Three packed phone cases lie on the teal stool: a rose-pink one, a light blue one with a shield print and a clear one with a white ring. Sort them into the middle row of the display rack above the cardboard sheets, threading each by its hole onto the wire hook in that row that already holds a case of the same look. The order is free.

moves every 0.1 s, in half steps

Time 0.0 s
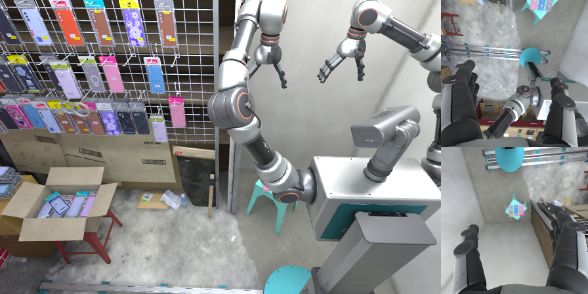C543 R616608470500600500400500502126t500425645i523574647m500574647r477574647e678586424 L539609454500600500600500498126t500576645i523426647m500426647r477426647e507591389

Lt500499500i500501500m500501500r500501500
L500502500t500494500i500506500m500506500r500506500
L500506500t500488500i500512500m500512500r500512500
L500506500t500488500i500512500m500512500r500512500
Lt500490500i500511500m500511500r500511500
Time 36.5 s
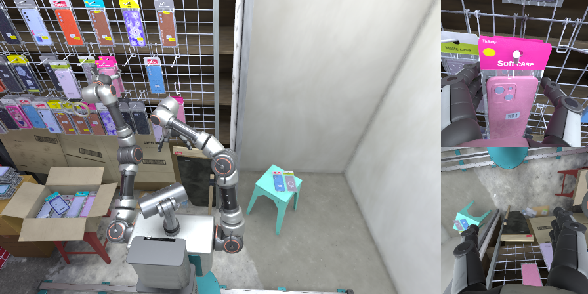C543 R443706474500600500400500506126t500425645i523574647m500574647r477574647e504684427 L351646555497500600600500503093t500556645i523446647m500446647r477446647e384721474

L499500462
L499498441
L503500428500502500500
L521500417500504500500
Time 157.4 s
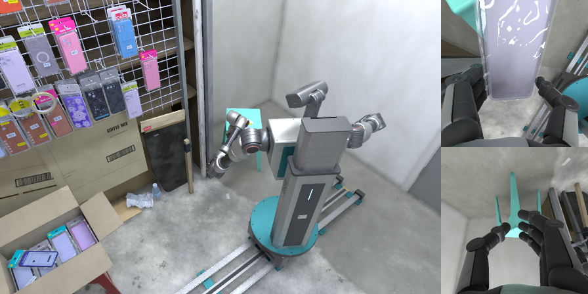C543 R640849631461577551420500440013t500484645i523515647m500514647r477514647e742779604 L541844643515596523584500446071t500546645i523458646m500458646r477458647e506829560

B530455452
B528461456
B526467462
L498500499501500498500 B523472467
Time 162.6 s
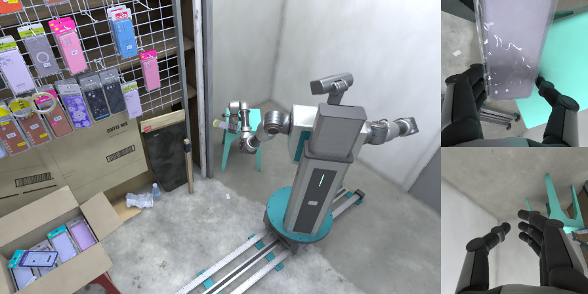C543 R688849643473577558409500458013t500484645i523515647m500514647r477514647e783779596 L535868694506599516536483592071t500546645i523458646m500458646r477458647e553831606

L500502500
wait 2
L503500499t500487499i500506500m500506500r500507500
L504500500t500479497i500510500m500510500r500511500
L504500500t500475496i500512499m500512499r500512499
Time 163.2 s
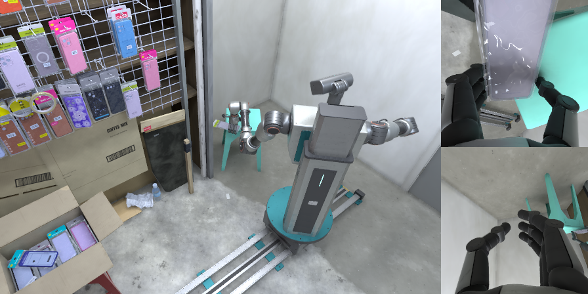C543 R688849643473577558409500458013t500484645i523515647m500514647r477514647e783779596 L536868694506598516536483592070t500546645i523459646m500459646r477458647e554832605

L504500500t500481498i500508500m500509500r500509500
Lt500494500i500502500m500502500r500502500
Lt500501500i500498500m500498500r500498500
Lt500501500i500497500m500497500r500497500
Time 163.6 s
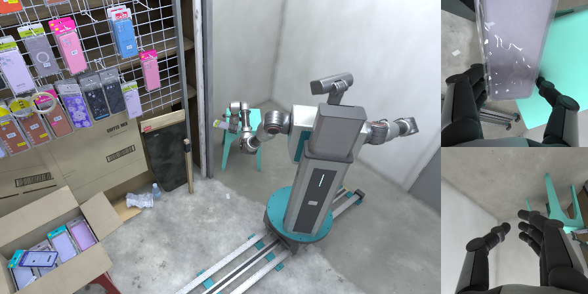C543 R688849643473577558409500458013t500484645i523515647m500514647r477514647e783779596 L536868694506598516536483592071t500547645i523458646m500458646r477458646e554832605

Lt500502500i500497500m500497500r500497500
Lt500502500i500497500m500497500r500497500
Lt500506500i500493500m500493500r500493500
Lt500513500i500488500m500488500r500489500
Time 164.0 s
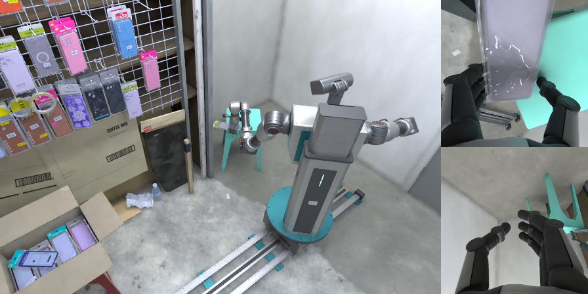C543 R688849643473577558409500458013t500484645i523515647m500514647r477514647e783779596 L536868694506598516536483592078t500550645i523454646m500454646r477454646e554832605

Lt500514500i500486500m500486500r500486500
Lt500509500r500490500
hold
Lm500498500
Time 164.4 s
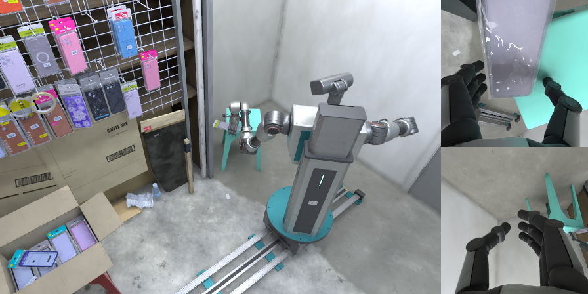C543 R688849643473577558409500458013t500484645i523515647m500514647r477514647e783779596 L536868694506598516536483592102t500561645i523441646m500441646r477441647e554832605

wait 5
L499500497
hold
hold
L499500497
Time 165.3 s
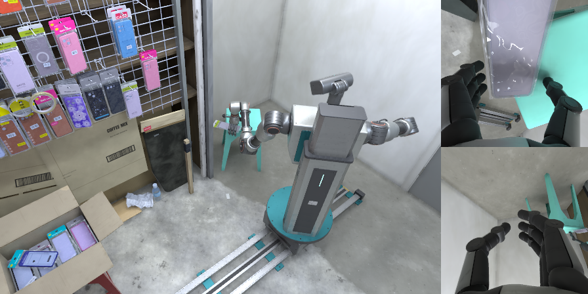C543 R688849643473577558409500458013t500484645i523515647m500514647r477514647e783779596 L536868694506598516536483592103t500561645i523441646m500441646r477441647e554832605

hold
hold
hold
L499502497
hold
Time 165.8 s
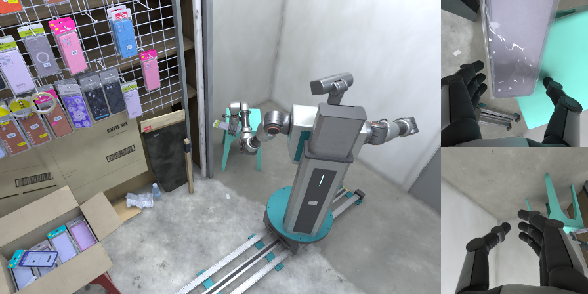C543 R688849643473577558409500458013t500484645i523515647m500514647r477514647e783779596 L536868693506598516536483592103t500561645i523441646m500441646r477441647e554832605

hold
hold
L500496500
L500482500497498501500
L500468500494498503500
